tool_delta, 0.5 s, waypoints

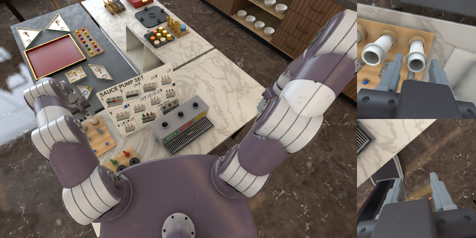R 393 626 387, 0 100 -1, 99 0 16, 48. L -510 801 448, 0 100 -1, 81 0 59, 50. Base. Camera 1696, 0 89 46, 100 0 0

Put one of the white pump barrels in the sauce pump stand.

R500500500 L501499493500500500474 B500500500
